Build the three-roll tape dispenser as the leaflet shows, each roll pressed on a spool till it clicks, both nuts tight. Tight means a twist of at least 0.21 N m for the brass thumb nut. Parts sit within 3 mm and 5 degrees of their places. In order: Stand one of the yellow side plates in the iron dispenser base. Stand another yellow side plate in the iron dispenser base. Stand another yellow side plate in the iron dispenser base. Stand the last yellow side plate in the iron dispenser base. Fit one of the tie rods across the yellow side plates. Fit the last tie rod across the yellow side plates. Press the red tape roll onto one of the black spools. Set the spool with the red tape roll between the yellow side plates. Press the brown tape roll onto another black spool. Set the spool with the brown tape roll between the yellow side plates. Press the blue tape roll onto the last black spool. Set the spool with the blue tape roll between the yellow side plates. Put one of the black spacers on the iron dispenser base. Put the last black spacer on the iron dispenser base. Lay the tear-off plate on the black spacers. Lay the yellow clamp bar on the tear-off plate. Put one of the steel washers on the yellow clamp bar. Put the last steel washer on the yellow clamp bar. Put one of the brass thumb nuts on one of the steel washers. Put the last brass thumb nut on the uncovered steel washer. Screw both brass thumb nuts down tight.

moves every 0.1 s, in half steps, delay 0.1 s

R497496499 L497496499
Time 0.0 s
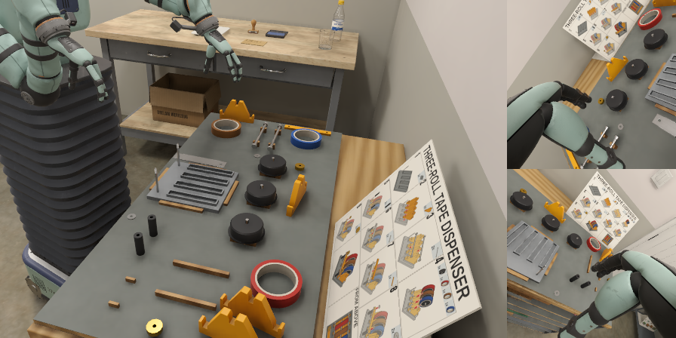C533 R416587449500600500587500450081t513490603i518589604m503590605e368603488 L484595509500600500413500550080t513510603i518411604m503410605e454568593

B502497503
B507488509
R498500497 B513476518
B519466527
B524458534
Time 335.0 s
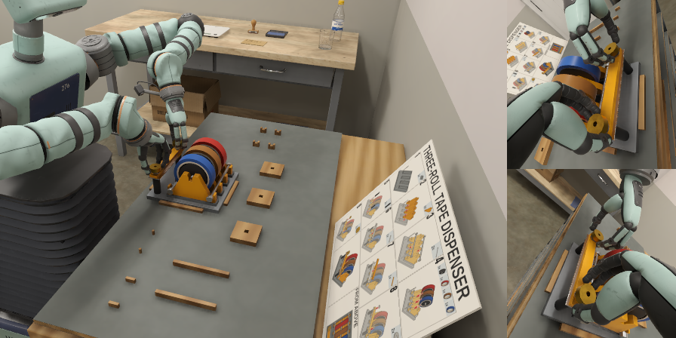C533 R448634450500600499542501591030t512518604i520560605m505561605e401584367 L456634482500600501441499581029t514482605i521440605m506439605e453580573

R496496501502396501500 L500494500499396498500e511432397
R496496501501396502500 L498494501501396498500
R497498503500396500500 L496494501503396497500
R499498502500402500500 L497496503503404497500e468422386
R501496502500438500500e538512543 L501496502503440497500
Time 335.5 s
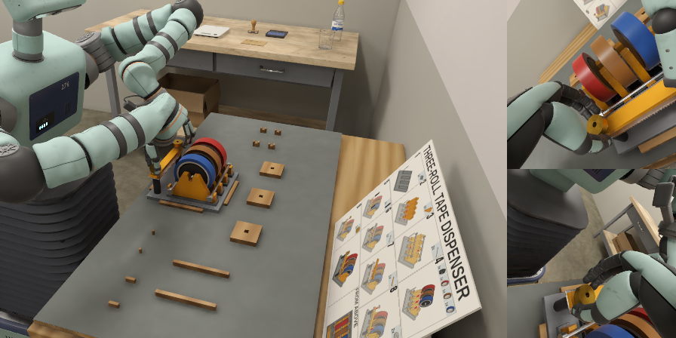C533 R448634450500600500448500585030t512518604i520561605m506561605e414593378 L456634481499600500400499496030t513482605i521440605m506439605e454562546

R499498502 L501494502501478498500
hold
hold
hold
L498498501
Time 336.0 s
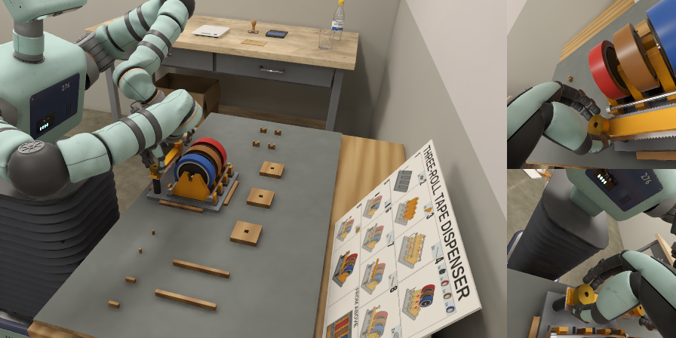C533 R448634450500600500427500568030t512518604i520561605m506561605e418594383 L457634482500600500405500470030t513482605i521440605m506439605e451555538

Rt500505500i500495500m500496500 Lt500494500i499505500m500505500
R498496501500502500500 L498498501500502500500
R496496501500506500500i500495500m500496500 L498498501500506500500t500494500i500505500m500505500
R496498501500508500500t500499500i500494500m500496500 L498496501500506500500t500500499i500505500m500505500
R498498501500510500500i500494500m500496500 L499496502500510500500t500498500i500501500m500501500
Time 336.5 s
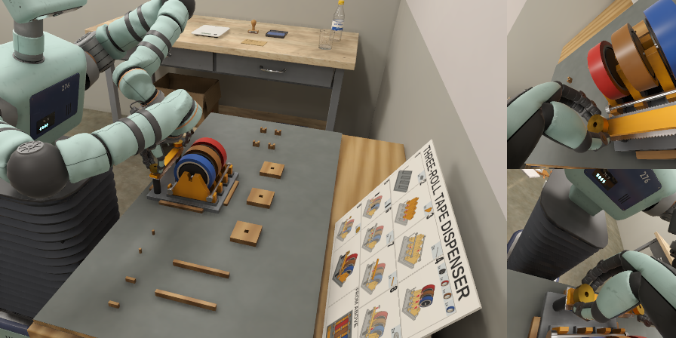C533 R448634450500600500428500570024t512520605i520556605m506557605e418594383 L456634481500600501404500472023t513479605i520444605m506443605e451555538

R498498501500514500500i500499500m500495500 L499498502500514500500t500493498i499502499m499503499
R498498501500536500500t501507499i499498499m500499499 L498498501500536500500t500486497i499504499m499504498
R500498500498570501500t502513497i499496498m499498498 L498498499500570500500t501483495i499506498m499506497
R500498500498594501500t502517496i499494498m499496498 L498498501500594500500t500485496i499507498
R498496501500602500500t503515496i499493498 L498496501500600500500t501485496
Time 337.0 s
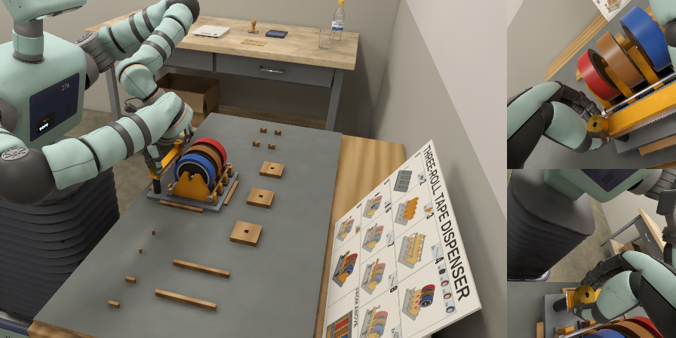C533 R448634450500600500454500589022t511520604i520554605m506555605e413594377 L456634481500600501400500503021t513478605i520445605m505445605e454561547

R498496501501602498500t503514497m500495499 L498496501500600500500
R498496501501600498500m500495498 L498496501498602501500
R498496501502600499500i499492498 L498496501498602501500
R496496501502600499500 L500498500498602501500
R496496501502602499500 L500496500499602502500
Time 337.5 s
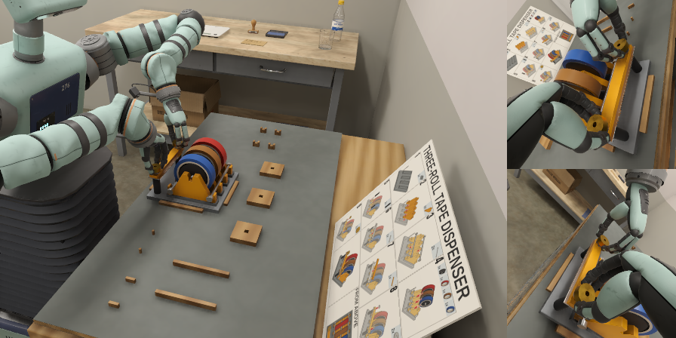C533 R449634450500600499546501589020t512522604i520554605m505554605e401586367 L456634481501600502445499583020t513478605i520445605m505445605e453578573

R496496501500602500500 L500496500499602502500
R498496501500602500500 L498496499499600502500
R498496501499602498500 L498496499499600502500t499486496i499508498
R496496501499602498500e559438578 L498496499499602502500
R496496501498600499500 L496496499499602502500
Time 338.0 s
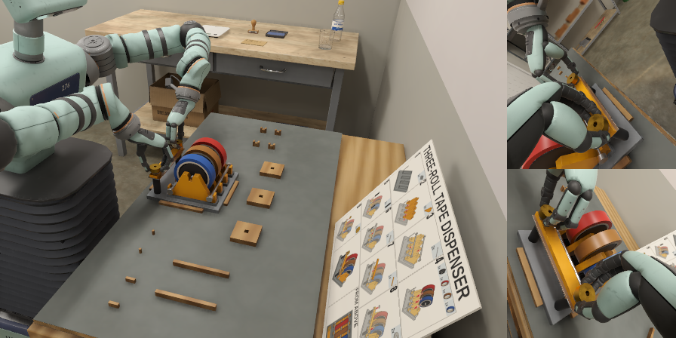C533 R448634450499600501597501522020t511522604i521554606m505555605e407576375 L456634482501600502527498596020t514478605i520444605m505445605e455588573

R498496501498600501500 L496496499501602502500e527516421
R496496501498602501500 L496496499500602500500
R496496501496580499500e518436597 L495496497500580500500e516516428
R498496501496538499500 L498496499500538500500
hold
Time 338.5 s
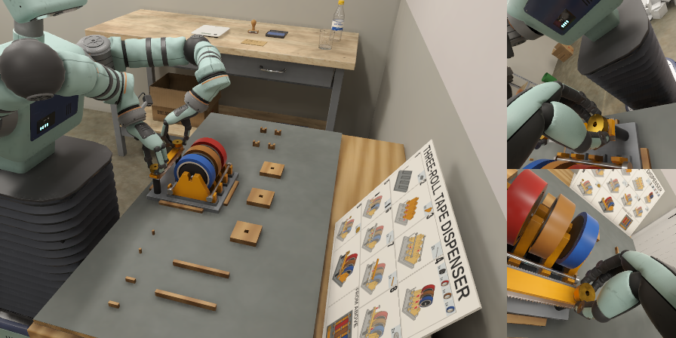C533 R448634450500600501572501431020t511522604i521554606m505555605e417556401 L456634482500600500596500529020t513478604i520445605m505445605e461593555

L495496497502502499500t499488497i499507498m501505499
Rt504510498m500495499 Lt499490497i500506498m501504499
Rt504508498i498493498m500496499
Rt502504499i499497499m500498499 Lt500494499i500503499m500502499
Rt499500500i501500500m500500499 Lt500499500i499500500m499500500
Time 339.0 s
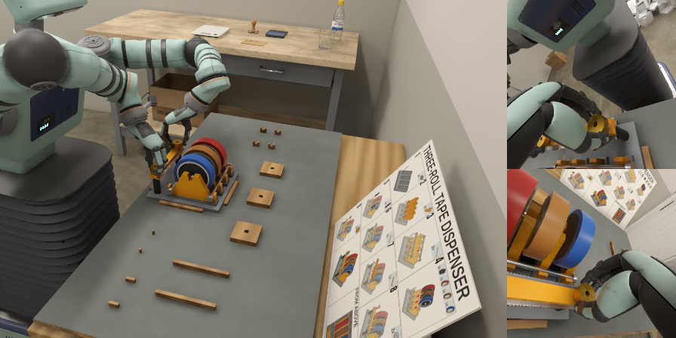C533 R448634450500600500570500428020t511522604i521554606m505555605e417555403 L456634482500600500597499525020t512478604i520445605m506445605e461593554

R496496501500498500500t499500500i500501500m500501500 L498496501500496500500t500501500i499498500m499499500
R496496501500492500500t500499500i500502500m500502500 L498496501500492500500t500501500i499498500m499498500
R498498501500468500500t500498500i500502500m500502500 L498498499500468500500t500501500i500497500m500497500
R498498501500430500500t500497500i500502500m500503500 L498498499499430498500t500502500i500497500m500497500
R498498501502406499500t500497500i500503500m500504500 L498496501499406498500t500503500i500497500m500497500
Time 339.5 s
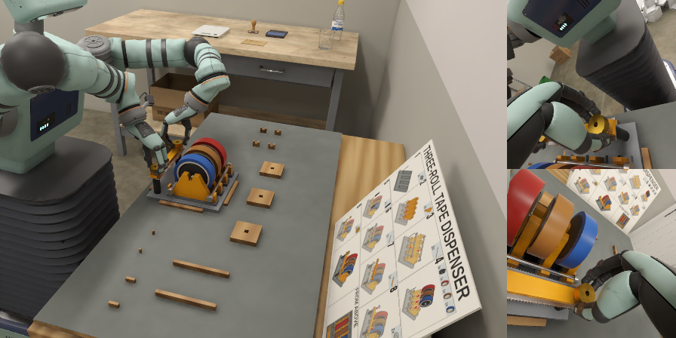C533 R448634450500600500577500437024t511520605i521557606m505557605e416557400 L456634481500600501593499536025t512481605i519443605m505443605e461594556

R496498499502398499500 L498496501500398500500
R496498499502396499500t501499500i500503500m500501500 L498498501498396501500t501501500
R498498499502396499500 L498496501498396499500i500499500m501499500
R499498498502396499500t501500500i499501499 L498496501498396499500
R499496498502398499500t501500500 L498496501498398499500t500499500
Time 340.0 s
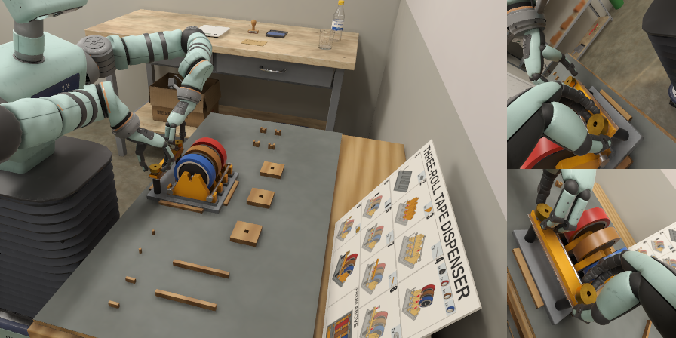C533 R448634450499600500599501516030t511518604i521561606m505561605e405575373 L456634481501600502534498594030t512483605i519440605m505440605e454589575

R498496501502398499500 L498496501498398499500
R500496500504396499500 L498498501499396498500
R501496502504396501500 L498498501499396498500
R501498502502398501500 L500496500499396498500
R499498502502398501500 L499494498499396498500
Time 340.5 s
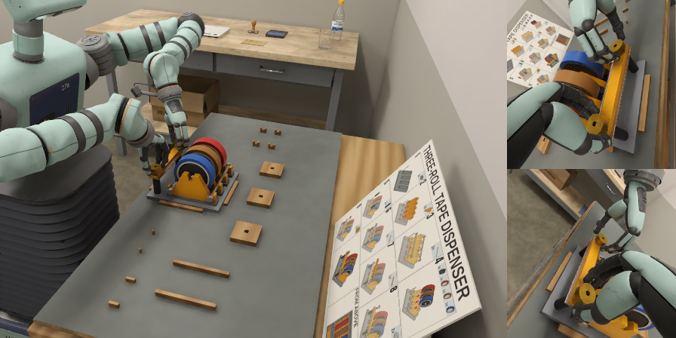C533 R448634450500600499532501595030t512518604i520561605m505560605e401585367 L456634482500600501433499575030t513482605i520439605m506440605e454579571

R497496503502396501500e534526523 L498496501501396496500e506428388
R495496504501396502500 L498496501501396496500
R495496504498394501500 L496494501501396498500
R499498502500418500500e552522555 L499496502503420497500e468434405
R501496504500462500500 L501494502503462497500
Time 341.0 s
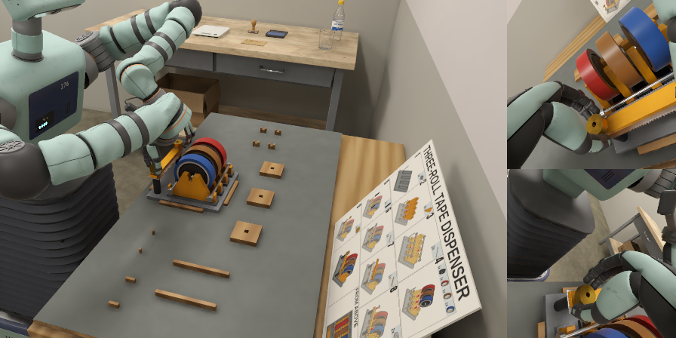C533 R448634449500600500439500579030t512518604i520561605m505560605e415592380 L456634481499600499401499486030t513482605i520439605m506440605e454560543

hold
hold
hold
L498498501500500500500
Rt500503500i500498500m500498500 Lt500496500i500502500m500503500
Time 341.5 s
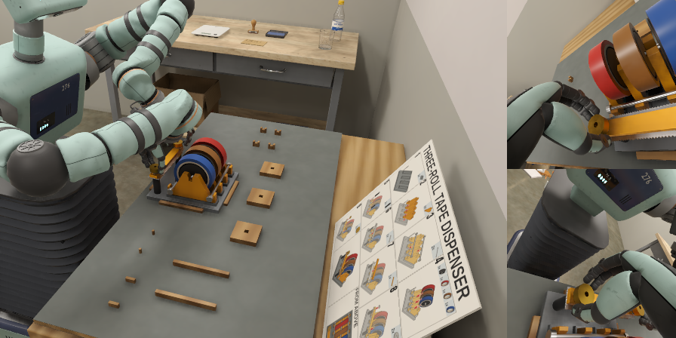C533 R448634450500600501427500568030t512518604i520561605m505560605e418593383 L456634482501600501405501470030t513482605i520439605m506440605e450555537

R498498501500502500500t500505500i500496500m500496500 L498498501500502500500t500494500i500504500m500505500
R496496501500504500500m500496500 L498498501500504500500
R496496501498506501500t501500500i500496500m500496500 L499496502500506500500t500500499i500504500m500505500
R499498502498508501500i500496500m500496500 L499496502500508500500i500504500m499500500
R499498502500512500500m500496500 L499498502500512500500i501504500
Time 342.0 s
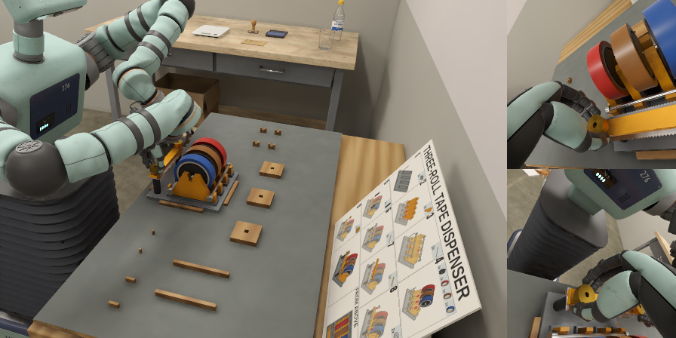C533 R448634450500600500429500570025t512520605i520557605m505556605e418593382 L457634481500600501404500472023t513480605i519443605m506443605e451555538

R498496501500522500500i500496500m500495500 L498498501500522500500i500505500m500499500
R498496501500554500500t500501500i500496500m500501500 L496496499500554500500t500495499i500501499m500503499
R498498501500584500500t500504499i499500500m500499499 L496498501500584500500t501490498i499503498m500506498
R498498501500598500500t501510498i500499499m500496498 L496498501500596500500t501486497i499506498m500508497
R500496500502602499500t501514497i499496499m500493498 L498496501499600502500
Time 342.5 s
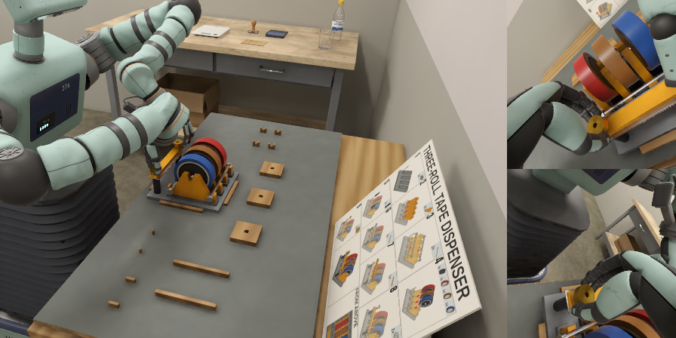C533 R448634450500600499462501593023t512519605i520554605m505555605e412593375 L457634481500600501401500513022t513479604i520444605m505444605e454563550

R499496498502602499500t502514497i499494498m500492497 L498498501499602502500
R498496499499600498500t501513497i499493498 L498498501498602501500
R498496501499600498500 L498498501498602501500
R498496501502602499500 L498498501498602501500
R498496499502600499500 L498496501499600502500
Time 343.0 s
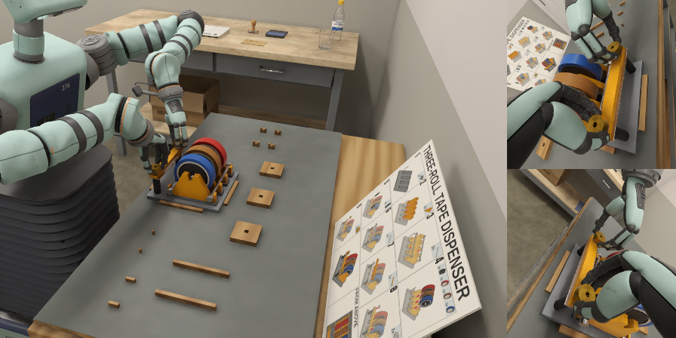C533 R448634450500600499546501589020t513522604i520554605m506555605e400584367 L456634481500600502445499584020t513478604i520445605m505445605e452579574

R498496499499600498500 L498496501499600502500
R498496499499602498500 L498498499499600502500
R496496501499602498500 L498498499501602502500
R496496501498602501500 L498496499501602502500t499489497i499507498
R496496499498602501500 L498496499501602502500
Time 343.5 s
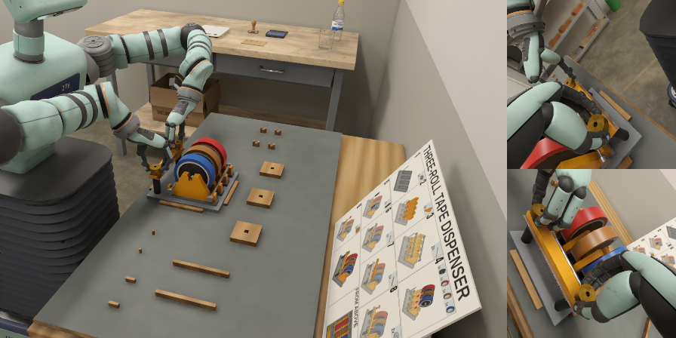C533 R449634450499600501600501504020t512522604i520554605m506555605e409574377 L456634481501600501546498589020t514478604i520444605m505445605e456589572

R496496499498602499500 L496496501501602502500
R496496501496594499500e523420614 L496496499501594502500
R496494501496558499500 L498496499500558500500
R496494501498522499500 L498496499500520500500
L498496499502504499500t498491498i499506498m500506498
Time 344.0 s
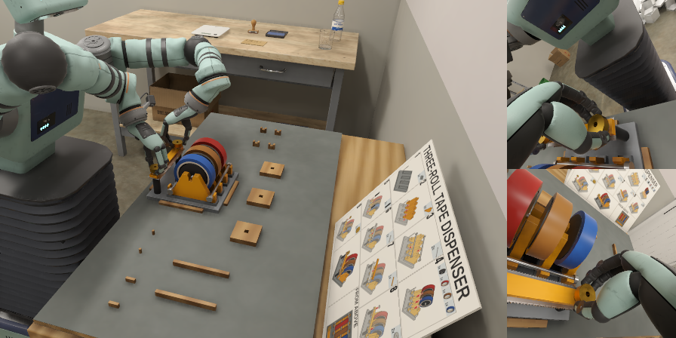C533 R449634450500600501571500429020t512522604i520554605m506555605e417555402 L456634482500600500596500527020t514478604i521445605m505445605e461593555

Lt498490497
Rt502509498i499495499m499493498 Lt499492498i499505499m500505499
R496496499500494500500t500503499i500498499m500497499 L496496499500494500500t500497500i500502500m500502500
R496496499500482500500t500499500i500501500m500501500 L496496499500482500500t500501500i500499500m500499500
R496496501499448502500t500499500i500501500 L498498499500450500500t500501500
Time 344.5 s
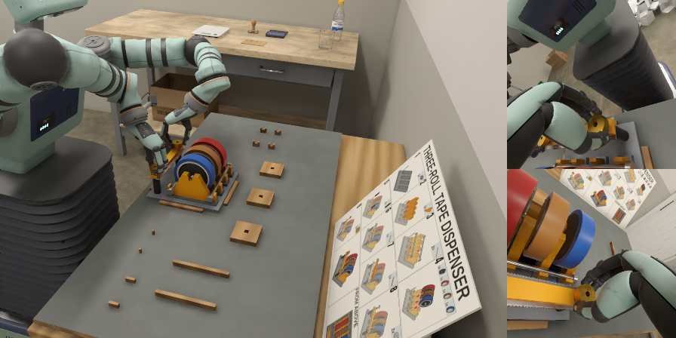C533 R449634450500600501570500429021t513522604i520555605m505556606e417555402 L456634482500600501596499527021t513478604i521444605m505444605e461592554

R496498501498414501500t499498500i500502500m500502500 L498498499499416498500t500501500i500498500m500498500
R496498501502400499500t499497500i500502500m500502500 L498498499499400498500t501502500i500497500m500497500
R498498499502398499500t499496500i500503500m500503500 L498496501500396500500
R498498499502396499500t500498500m500503499 L498496501498396501500
R498498499502396499500i500502500 L498496501498396499500i500498500m500498500
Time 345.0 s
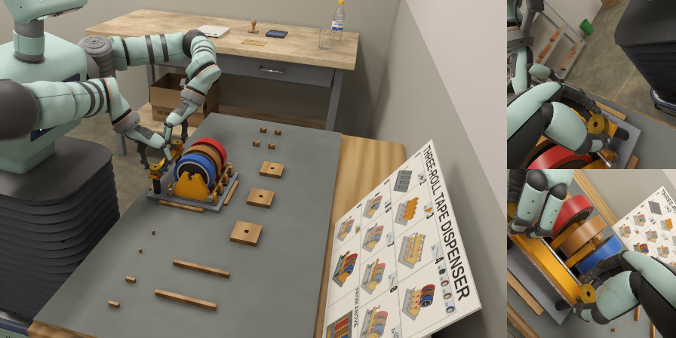C533 R448634450499600500600501496027t512519604i521558605m505559606e410570380 L456634481501600502552498585027t513481604i521441605m505441605e456591570

R498498499502396499500 L498496501498398499500t499500500i499498500
R500498500502396499500i500501500 L498496501498398499500
R502496499502398499500 L498496501498396499500
R502496499502398499500m500499500 L498496501498396499500
R501498502502396501500 L498496499499396498500t500501500
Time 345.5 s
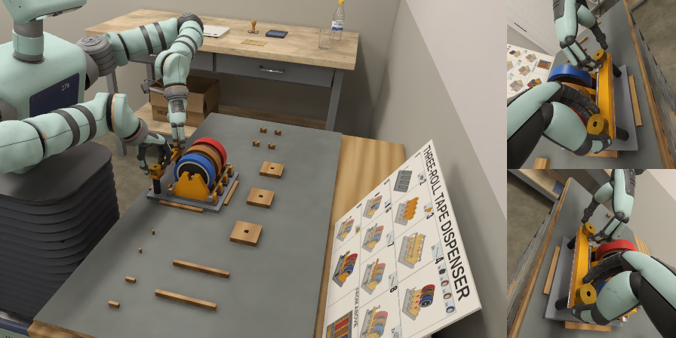C533 R448634450500600499559501581031t512518604i520560605m505561605e400582367 L456634482500600502458499591029t513482604i520439605m505439605e452580576

R499498502502396501500 L499496498499396498500
R496496501502396501500i500501500 L500496500501396496500
R497496503502396501500 L498496501501396498500
R497496503501396502500 L498496501501396498500
R497496503500402500500 L496496501503404497500e468420386
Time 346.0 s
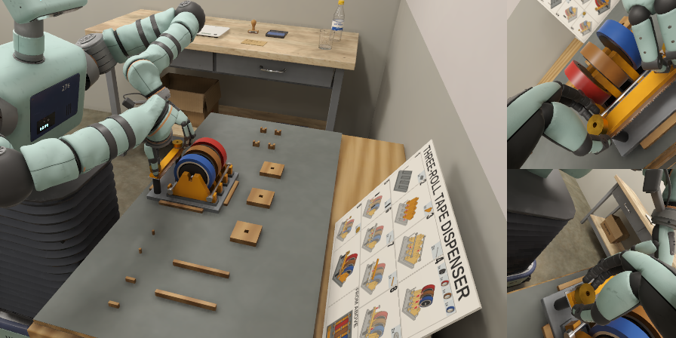C533 R448634449500600500475500597030t512518604i520560605m505560605e411592374 L457635481499600500403499525030t513482604i520439605m505439605e455566552

R497496503500440500500 L497494503503440497500
R497496503498480501500 L499492502501478498500
R499498502498496501500
hold
L498498501
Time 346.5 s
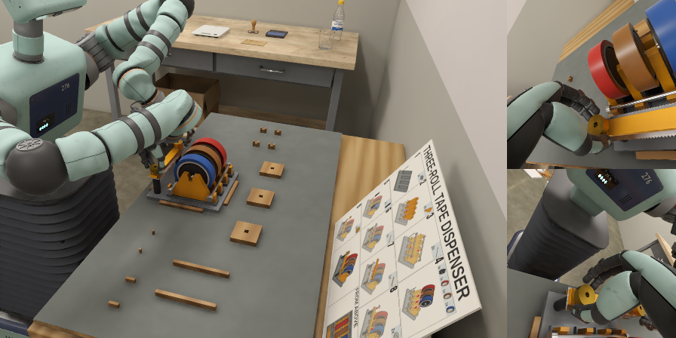C533 R448634450500600500427500568031t512518604i520561605m505560605e418593383 L456634481500600500405500470030t513482604i520439605m505439605e450555537

hold
Rt501505500i500495500m500496500 Lt500496500i500505500m500505500
R497496503500504500500 L498498501500502500500
R497496503500506500500i500495500m500496500 L498498501500506500500t500496500i500505500m500505500
R498496501500506500500t500499500i500495500m500496500 L499496502500508500500t500496500i500505500
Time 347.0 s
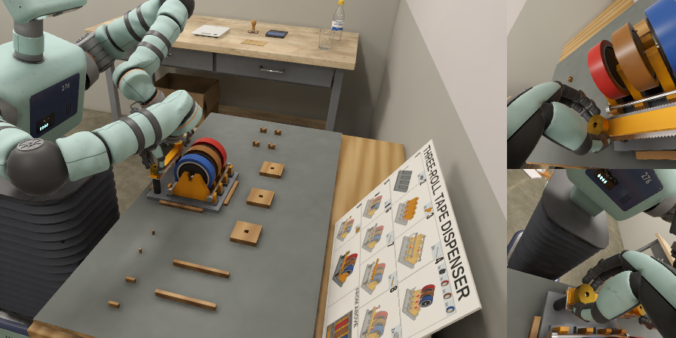C533 R448634450500600500427500569026t513520604i520558605m505558605e418593383 L457634481500600501404500470025t513480604i520442605m505442605e450555537

R498498501500510500500i500495500m500496500 L499496502500510500500t500501500i500501500m500501500
R496498501500516500500i499495500m500495500 L498498501499514498500t500496499i500502499m500502499
R498496501500536500500t500505499i499499499m500500499 L496498501500536500500t500492498i499503499m500504498
R500498500498570501500t501510498i499499499m500499499 L498498499501570502500
R500498500498594501500t501514497i499497498m500497498 L498498501500592500500i499504499
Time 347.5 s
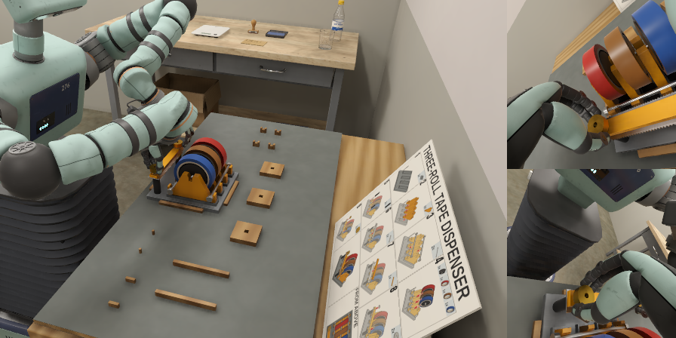C533 R448634450500600500440500580023t512519604i520553606m505555606e416593380 L456634481500600501401500487022t513478604i520444605m505444605e452558542

R500496500500600500500t502511498 L499496502500600500500t499493499i500504499m500505499
R501496502501600498500i499495499m500494498 L499496502498602501500t499492498
R499496502501602498500t501509498 L499498502498602501500t499491498i500504499m500506498
R498496501502602499500 L499498502498600501500
R498498501502600499500t500510498 L501498502499600502500t498491498
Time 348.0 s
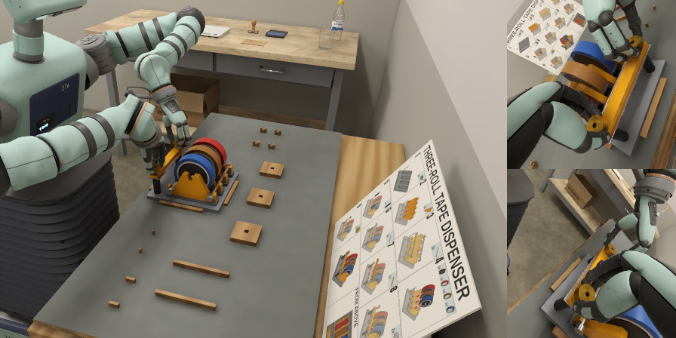C533 R448634450500600499528501596021t513522604i520554605m506556605e402587368 L456634481500600502430499572019t514477604i520446605m505444605e454576569

R498498501500600500500 L501498502499602502500
R498496499500602500500 L500496500498602501500
R498496501499602498500 L500496500498600501500
R498496501499602498500 L500498500501600502500
R498496499499602498500 L499498498501602502500
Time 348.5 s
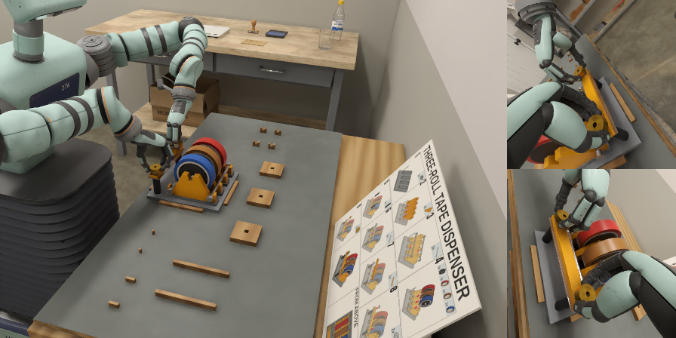C533 R448634450499600500595501532021t512523604i520555605m506556605e404577372 L456634482501600501519499598019t514477604i520446605m505444605e453585576

R498496499498600501500 L499496498501602502500
R498496501496600501500 L499496498501600504500
R498496499496602501500 L498496499501602502500
R496496499498580499500e516436595 L497496497500580500500
R496496499498538499500 L497496497502538499500t496492498
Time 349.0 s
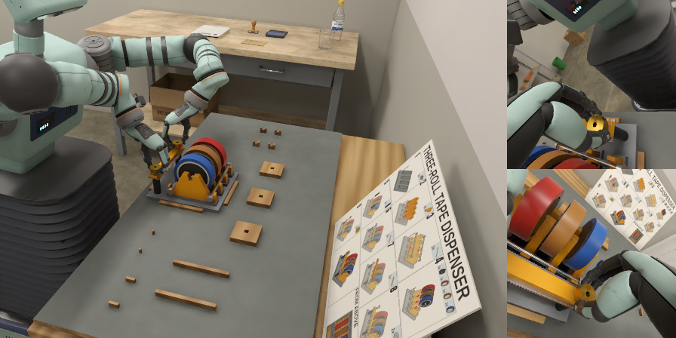C533 R449634450499600501580502441021t512522604i520555605m506556605e417560396 L456634482501600500591499541019t514477604i520445605m505444605e460592558

L497496497e504508484
hold
R496496499498500501500 L497496497500500500500
hold
hold
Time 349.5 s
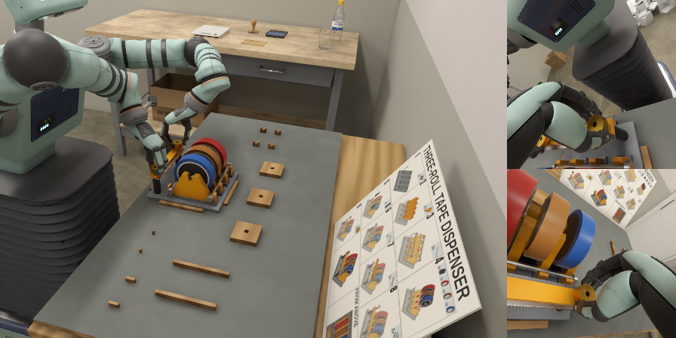C533 R449634450500600501569500428021t512523604i520555606m506556605e417555403 L456634482501600500597499525019t514477604i520445605m505444605e461593554

R496496499500494500500t501504499i500497499m499496499 L497496497500494500500t498496499i500502499m500503499
R496498499500482500500t500499500i500499500m500499500 L497496497500482500500t501500500i500500501m500501500
R498498499498448501500i500501500m500501500 L497498497502448499500t500501500i500499500m500499500
R498498501498414501500t499498500i500502500m501502500 L497498497502414499500t500502500i500498500m500498500
R496498499500400500500t499498500i500503500m500503500 L498496499500400500500t500502500i500498500m500498500
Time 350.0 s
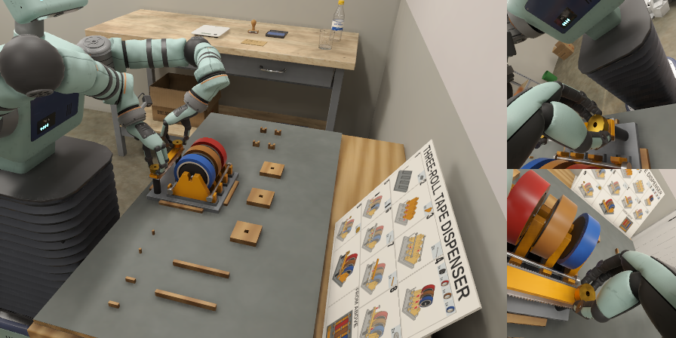C533 R449634450500600500582500442022t513521604i520556606m506557606e416558397 L456634482501600501590499543022t514479605i521444606m505443605e460594558

R498498499502396499500t499497500i500503500m500503500 L499496498498396501500t500502500i500497500m500497500
R498498499502396499500i500503500m500503500 L498498499498396501500t500503500i500497500e472468560
R498498499500396500500t500498500i500503500m500502500 L498496501498396499500t500502500
R498496499500396500500m500501500 L496496501498396499500t500501500
R499498498502396499500 L496496501498396501500t499500500
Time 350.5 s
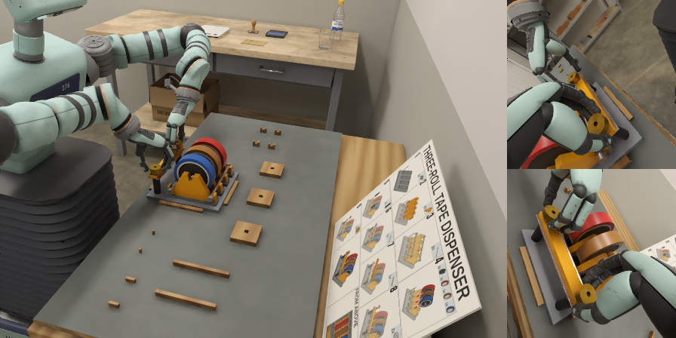C533 R448634450499600499594501534030t512518604i520560606m506561606e404576372 L457635481501600502516498599029t514482605i521441605m505440605e454586575

R502498499504396499500m500499500 L498496499498396501500i499499500
R502496499504396499500 L498496499498396499500
R500496500502396499500 L498496499498396499500
R498496501502396501500 L499496498499396498500
R499498502502396501500 L500496500501396498500
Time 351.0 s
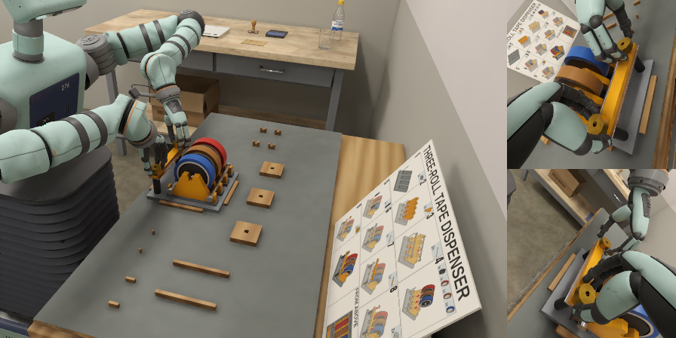C533 R448634450500600499524501597031t512518604i520561606m506561606e402586368 L456635481499600501427499568030t513482605i520439605m505440605e454576569

R497498503502394499500 L498496501501396498500
R497496503500394500500 L498496501501396496500
R497496503500402500500 L496494501503402497500e468420384
R499496502500440500500 L496494501503438497500
R499496502498478501500 L498494501
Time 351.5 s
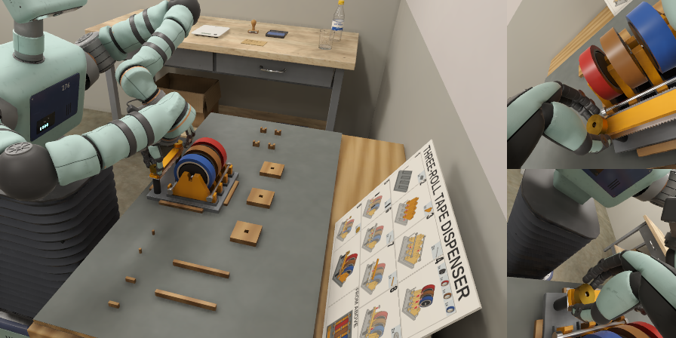C533 R448634450500600501433500575031t512518604i520561606m506561606e417593381 L456635481499600500402499479030t513482605i520439605m505440605e452558540

hold
hold
hold
hold
R498496501500502500500t500505500i500493500m499494500 L498496501500502500500t500495500i500505500m500505500
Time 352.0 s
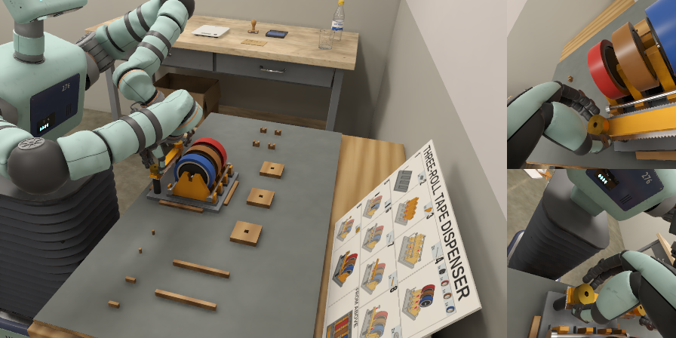C533 R448634450500600500427500568031t512518604i520561606m506561606e419593383 L457634481500600501405501470030t513482605i520439605m505440605e450555537

R496496501500504500500 L498496501500504500500
R496498501500506500500i500493500m500494500 L499498502500506500500t500495500i500505500m500505500
R498498501500508500500t500499500i499493500m500494500 L499498502500508500500t500501500i500505500m500506500
R498498501500512500500i499493500m500499500 L498498501500512500500t500501500i500505500m500501500
R498498501500522500500t501505499i499497499m500497499 L498498501500522500500t499497499i500501499m500501499
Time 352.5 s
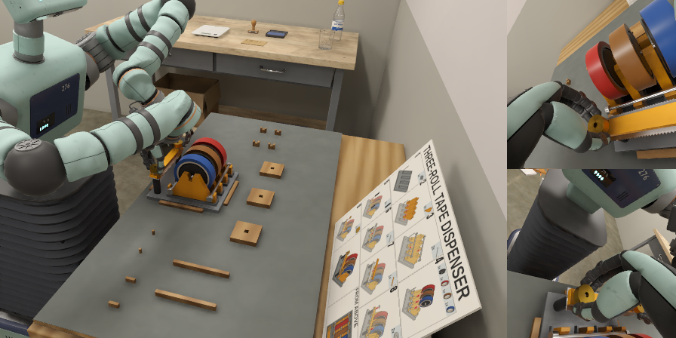C533 R448634450500600500431500572023t512519605i520554606m505555606e418593382 L457634481500600501403501475022t513480605i520445606m505445606e451556538

R500498500500554500500t502511498i499497498m500496498 L496498501500552500500t500492498i500501499m500502498
R500498500500586500500t502514497i499496497m500494497 L498498501499584502500t500488497i499503498m500505498
R500498500500598500500i499494498 L498498501499598502500t500488497i499505499m500506498
R500496500500600500500 L499498502500600500500
R498496501501602498500 L498498501500602500500
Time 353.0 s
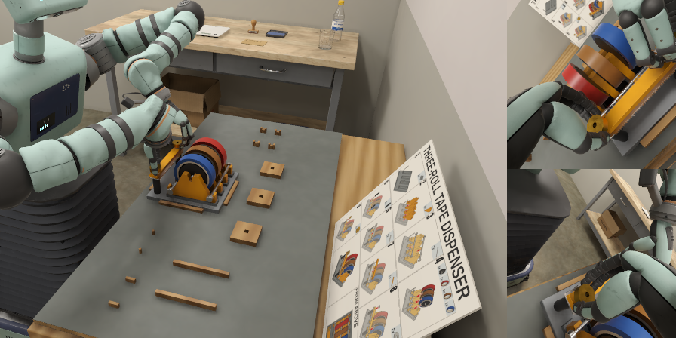C533 R448634450499600499490501599021t512521604i520554605m506555605e409592373 L456634481500600502408499540020t513478604i520445605m505445605e455568556

R498496501501602498500 L498496501498602501500i500505499e482546587
R498496499502602499500 L499496502498602501500
R498498499500602500500 L498498501498602501500
R498498499500600500500 L500498500499600502500
R498496501502602499500 L500496500499600502500
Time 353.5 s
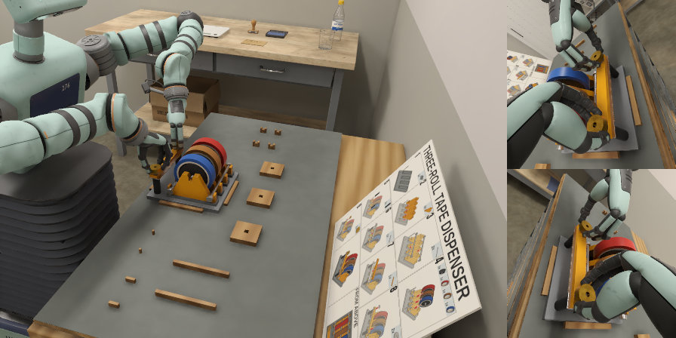C533 R448634450499600499576501565020t512522604i521554606m506556606e400581368 L456635482501600502481498598020t514478604i520445605m506444605e452579576

R498496501499602498500 L499496498499600502500
R498496501499602498500 L499498498499602502500
R498496499499602498500 L498496499501602502500
R496496499498602499500 L498496499501602502500
R496496499498602501500 L498496499501602502500
